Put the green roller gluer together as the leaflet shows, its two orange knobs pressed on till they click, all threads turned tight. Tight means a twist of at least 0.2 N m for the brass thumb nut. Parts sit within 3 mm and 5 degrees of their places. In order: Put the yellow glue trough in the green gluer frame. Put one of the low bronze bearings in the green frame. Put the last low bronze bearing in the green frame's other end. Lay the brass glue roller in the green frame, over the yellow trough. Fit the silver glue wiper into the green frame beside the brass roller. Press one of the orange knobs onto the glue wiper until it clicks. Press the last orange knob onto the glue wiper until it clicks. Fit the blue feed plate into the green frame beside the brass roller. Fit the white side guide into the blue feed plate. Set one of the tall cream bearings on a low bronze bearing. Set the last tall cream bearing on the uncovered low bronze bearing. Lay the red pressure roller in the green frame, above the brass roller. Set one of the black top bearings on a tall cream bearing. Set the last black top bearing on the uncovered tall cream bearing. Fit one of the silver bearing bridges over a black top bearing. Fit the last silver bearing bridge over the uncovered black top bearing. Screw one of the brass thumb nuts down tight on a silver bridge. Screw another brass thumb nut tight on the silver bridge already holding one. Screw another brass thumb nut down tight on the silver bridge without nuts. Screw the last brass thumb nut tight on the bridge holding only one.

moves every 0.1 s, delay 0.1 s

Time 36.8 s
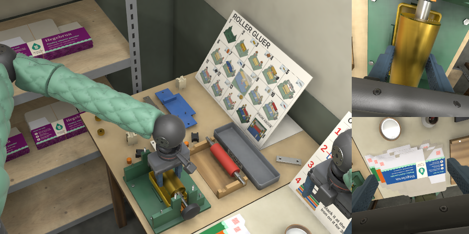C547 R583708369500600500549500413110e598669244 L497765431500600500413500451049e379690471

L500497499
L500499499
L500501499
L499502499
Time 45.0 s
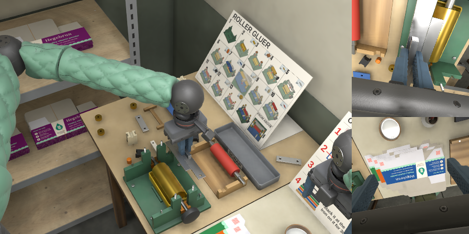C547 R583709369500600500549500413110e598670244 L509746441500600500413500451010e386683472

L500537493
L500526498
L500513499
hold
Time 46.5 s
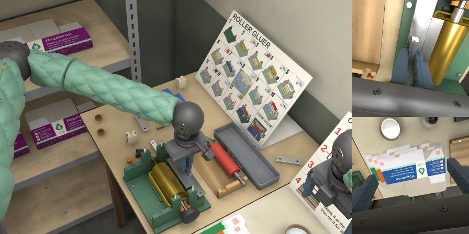C547 R583708369500600500549500413110e598670244 L509761439500600500413500451010e389688473

L499503499
L500506498
L500509498
L499509499
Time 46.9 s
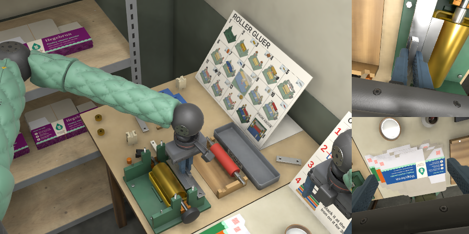C547 R583708369500600500549500413110e598670244 L509763439500600500413500451010e389689473

L499505499
hold
hold
hold
L500500498501501500510
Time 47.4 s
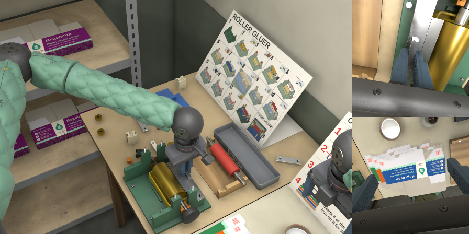C547 R583708369500600500549500413110e598670244 L509766439500600500413500451010e389690473

hold
L499500499500500500500
L499498499
hold
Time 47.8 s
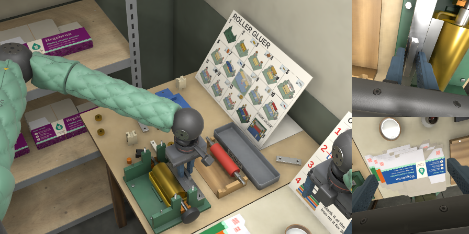C547 R583709369500600500549500413110e598670244 L509766439500600500412500452020e389690473

hold
hold
L500485499e505494501
L497472500500502500512
L486464505500506500500
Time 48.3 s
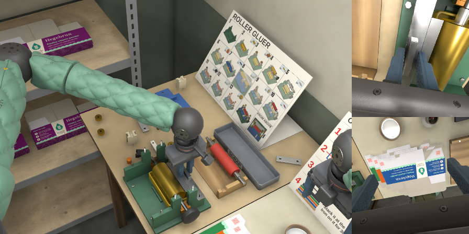C547 R583709369500600500549500413110e598670244 L509765439500600500413500452020e389689473

L472465511501511500500
L463468516500513500500
L460473518500512500500
L457479520500512501500
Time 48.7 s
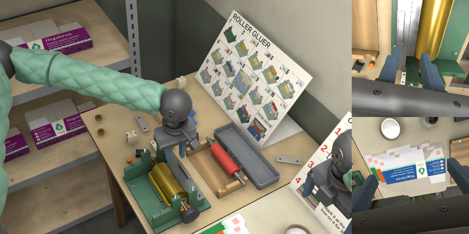C547 R583708369500600500549500413110e598669244 L500751443501600500407501464032e376686471

L457485520500513501500
L455494520500513500500
L455504520500513500500
L458518518500512500500
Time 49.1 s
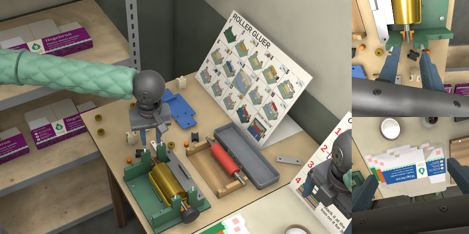C547 R583709369500600500549500413110e598670244 L482745452501600500402500481032e355687464

L466529515501510500500
L475540511501508501500
L485545506500507501500
L493541502500505500500
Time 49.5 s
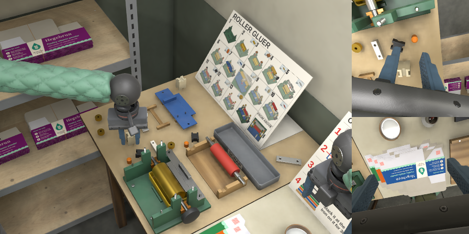C547 R583708369500600500549500413110e598670244 L467757459500600500400500496032e341689458

L496532500
L498518499
hold
L499498499
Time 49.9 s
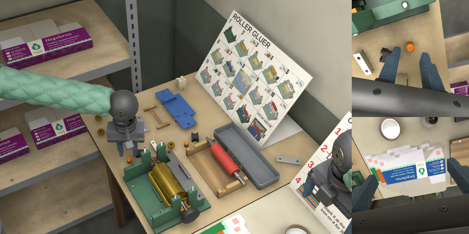C547 R583709369500600500549500413110e598670244 L465771460500600500400500501032e341689458

hold
L500500499500501500500
L500507499
L500514500
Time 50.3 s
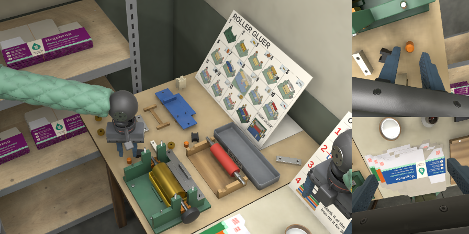C547 R583708369500600500549500413110e598670244 L465771460500600500400500501032e341689458

L500517500
L500516499
L500510498
L499505498
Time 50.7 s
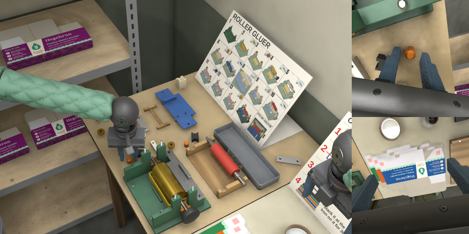C547 R583709369500600500549500413110e598670244 L465778460500600500400500502032e342690459

hold
hold
L500498499500500500468
hold
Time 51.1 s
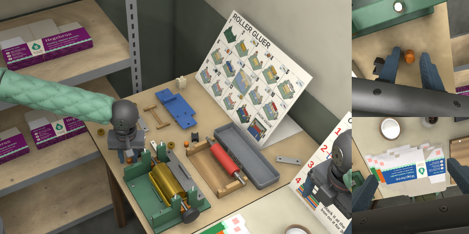C547 R583708369500600500549500413110e598670244 L465780460500600500400500502032e343690459

hold
hold
hold
hold
L500487499
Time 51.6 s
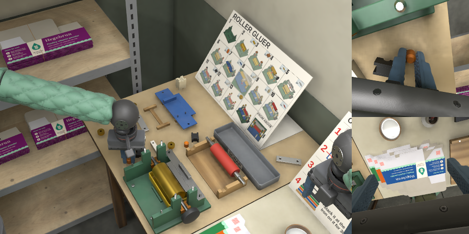C547 R583709369500600500549500413110e598670244 L465780460500600500400500502015e343690459

L500474499
L501460498501502500500
L503451496500505500500
L507446493500508500500
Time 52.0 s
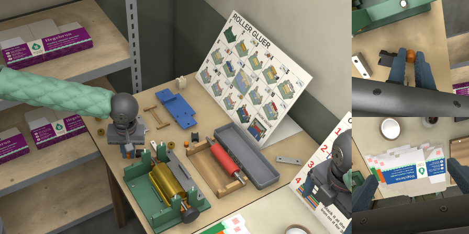C547 R583709369500600500549500413110e598670244 L465771460500600500400500503015e341689458

L512446489500509500500
L519450484500512500500
L525454480500514501500
Re499502506 L532462475500516501500e541494519
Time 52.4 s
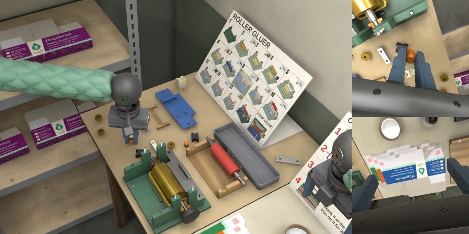C547 R583708369500600500549500413110e598670244 L470750456501600500401501516015e343688459

L537469471500518500500e548491519
L543477466500521500500
L545486464500521500500
L543497465499520500500
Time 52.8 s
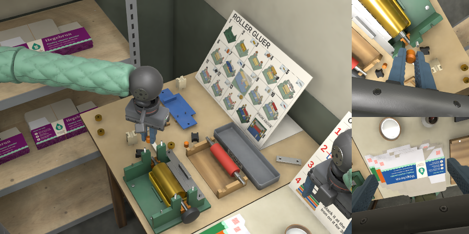C547 R583708369500600500549500413110e598670244 L485737445500600500409500541015e361685466

L544502465500521499500e560494514
L542508466500520499500e558494511
L541512466500520499500
L540518468500520500500
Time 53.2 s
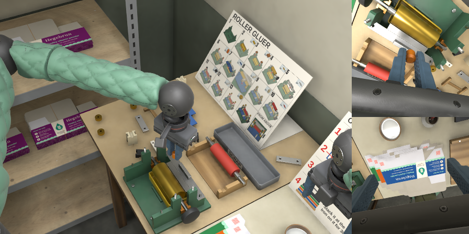C547 R583708369500600500549500413110e598669244 L504738431500600500425500566015e384682472

L536524471500520500500
L526534478500518499500
L515541486500513499500e528513500
L505536494
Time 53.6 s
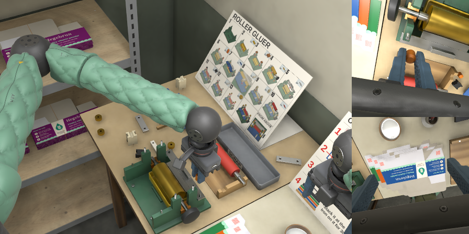C547 R583709369500600500549500413110e598669244 L518749420499600500446500584015e405684474

L500526498500502499500
L499514499
L499504499500500500500
hold
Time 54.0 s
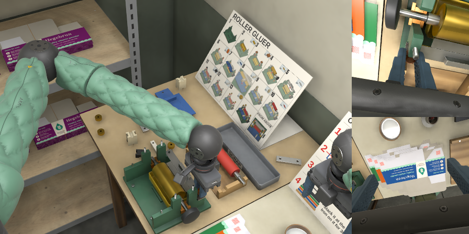C547 R582708369500600500549500413110e598669244 L520761419500600500452501587015e407688474

hold
L500499499
L500500499
L500503499
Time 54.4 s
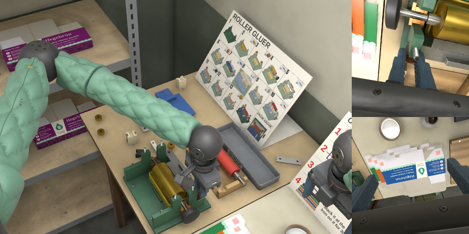C547 R583709369500600500549500413110e598669244 L520762418500600500451500587015e408688474

L500506499
L499508498
L499508498
L500507499
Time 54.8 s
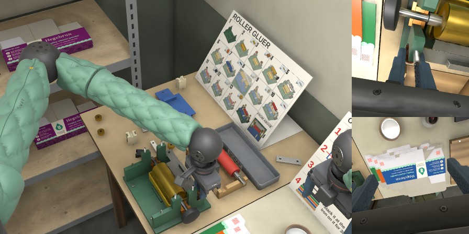C547 R583708369500600500549500413110e598669244 L520764419500600500451500587015e408689474

L500508499
L500508499
hold
L499503498
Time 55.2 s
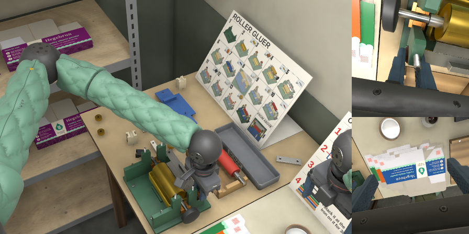C547 R583708369500600500549500413110e598670244 L520766419500600500451500587016e408690474

L499499498
L499496498
L499494498
L499493498
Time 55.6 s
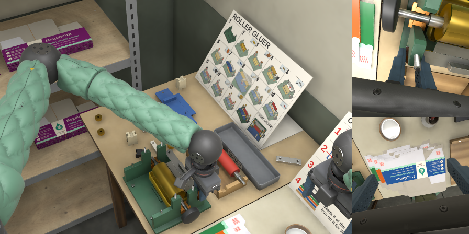C547 R583709369500600500549500413110e598670244 L520766419500600500451500587015e408690474

hold
hold
hold
L500493498500500500510
hold
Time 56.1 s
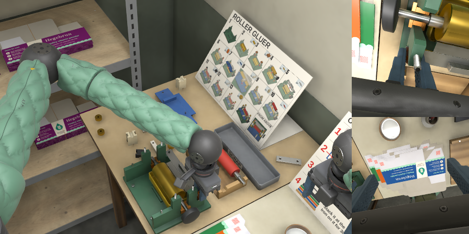C547 R583708369500600500549500413110e598669244 L520766419500600500451500587015e408690474

hold
hold
L500500500
hold
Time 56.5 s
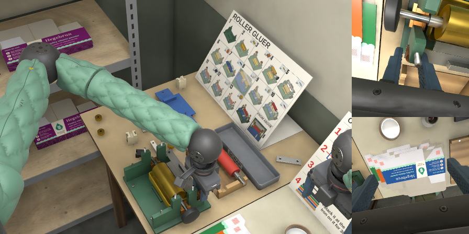C547 R582708369500600500549500413110e598669244 L520764418500600500451500587025e408690474

hold
hold
hold
hold
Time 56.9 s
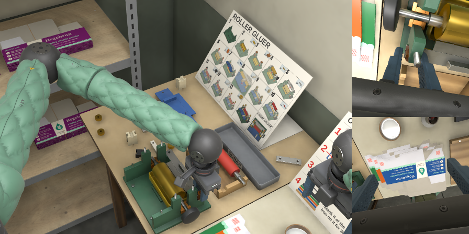C547 R583709369500600500549500413110e598669244 L520765418500600500451500587025e408690474

L499485499
L499472500e503490500
L499463506e498487500
Re500503504 L498464514e494489500
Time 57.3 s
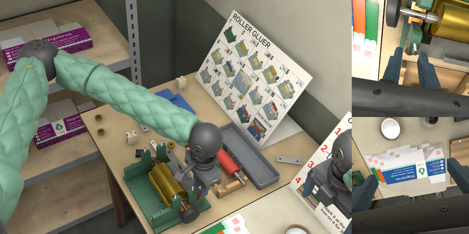C547 R583708369500600500549500413110e598669244 L520757419500600500451500587025e407688474

L495478529e486496500
L494496543e481500500
L493508549
L493511549
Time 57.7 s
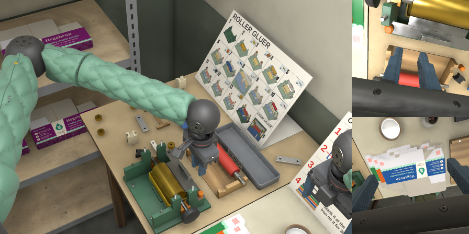C547 R583708369500600500549500413110e598669244 L518751433500600499451501587025e400684474

L493512548
L493513548
L493514547
L493516547e496504500
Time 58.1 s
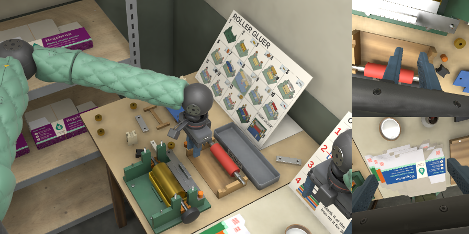C547 R583708369500600500549500413110e598669244 L515757454500600499451501587025e391687473

L493519547e499503500
L494521544
L495522533
L496520523
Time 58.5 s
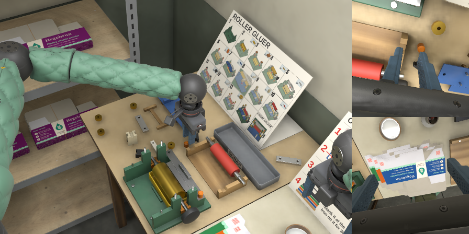C547 R583709369500600500549500413110e598669244 L513766473500600499451501587025e388689473

L498512510
L499502503
hold
hold
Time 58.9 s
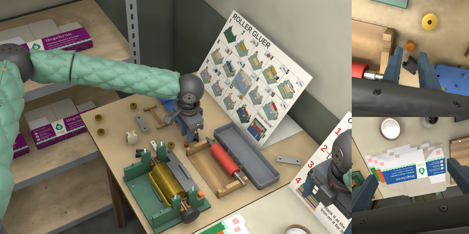C547 R583709369500600500549500413110e598669244 L512771478500600499451501587025e387690473

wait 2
L500499498
hold
L500498498
hold
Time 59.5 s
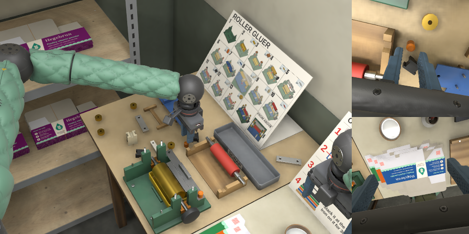C547 R583709369500600500549500413110e598669244 L512771478500600500451500587025e387690473

hold
L499507498
L498515498
L498518498
L499515499
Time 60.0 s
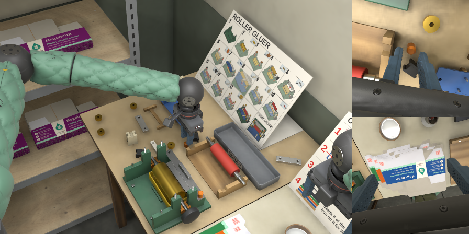C547 R583708369500600500549500413110e598669244 L512775477500600499451500587025e388691473

L500510499
L499505499501500500500
L499501499
hold
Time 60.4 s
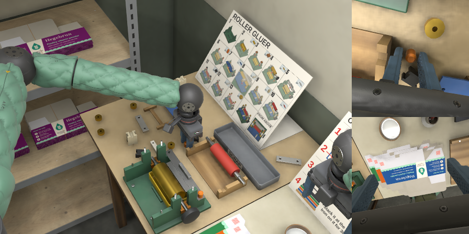C547 R583709369500600500549500413110e598669244 L512780478500600500451500587025e389693473

L500498499
L500498499500500500475
hold
hold
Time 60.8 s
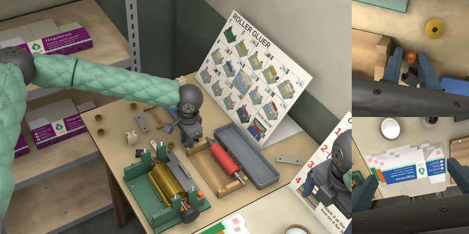C547 R583708369500600500549500413110e598669244 L512780478500600500451500587017e389693473

hold
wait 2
L499488498
L498477497
L493466490e496490500
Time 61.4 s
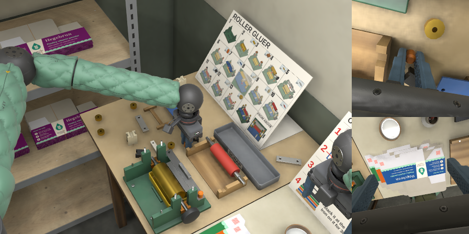C547 R583709369500600500549500413110e598669244 L512779477500600500451500587015e388693473

L487461482
L483458476
L480458472
L478461469
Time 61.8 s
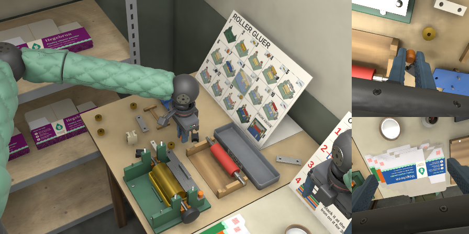C547 R583708369500600500549500413110e598669244 L507764472500600501451500587015e381689472

L478466470
L483489476
L489513484
L495524492
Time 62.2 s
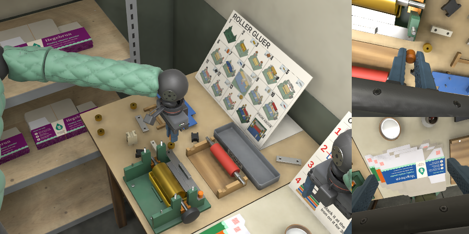C547 R583708369500600500549500413110e598669244 L499752460500600501451500587015e373687470

L498522497
L499513499
hold
hold
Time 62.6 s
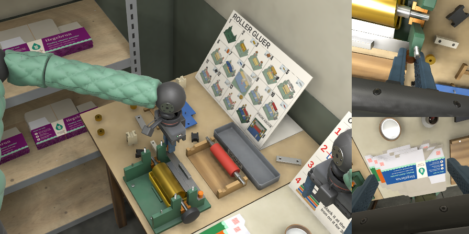C547 R583709369500600500549500413110e598669244 L498762459500600500451500587015e373689470

hold
L500499499
L500501499
L500503499
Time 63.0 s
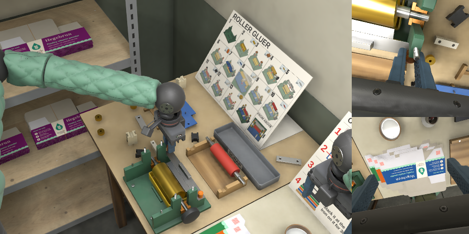C547 R583708369500600500549500413110e598669244 L497762459500600500451500587015e372689470

L500505498
Re500504506 L500507498e508499502
L499508498
L500507499
